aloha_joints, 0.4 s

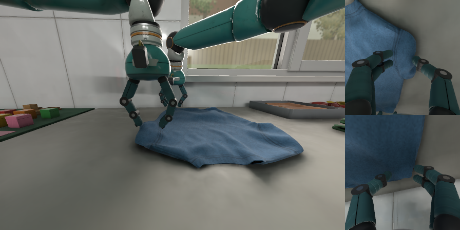R joints 121 26 -77 45 83 -77 -36, 711 -1 825, 27 5 -96, 12 99 9, 44, tips 0 -31 146, 12 31 147, -12 30 147. L joints 120 52 -78 114 96 -86 -2, 435 50 830, 0 0 -100, 0 100 0, 38, tips 0 28 146, 12 -27 146, -12 -27 147. Torso joints 339. Base. Head 0 15. Camera 183 0 909, 97 0 -26, 0 -100 0
[2.095, 0.913, -1.359, 1.998, 1.681, -1.509, -0.028, 0.30, 0.000, 0.028, 0.146, 0.012, -0.027, 0.146, -0.012, -0.027, 0.147, 2.106, 0.457, -1.339, 0.794, 1.450, -1.346, -0.633, 0.35, 0.000, -0.031, 0.146, 0.012, 0.031, 0.147, -0.012, 0.030, 0.147, 0.339, 0.000, 0.000, 0.000, 0.000, 0.262]

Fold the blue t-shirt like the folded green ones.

[2.072, 0.901, -1.373, 1.996, 1.650, -1.492, -0.025, 0.30, 0.000, 0.028, 0.146, 0.012, -0.027, 0.146, -0.012, -0.027, 0.147, 2.096, 0.442, -1.331, 0.785, 1.459, -1.352, -0.629, 0.24, 0.000, -0.024, 0.146, 0.012, 0.023, 0.147, -0.012, 0.022, 0.147, 0.339, 0.000, 0.000, 0.000, 0.002, 0.262]
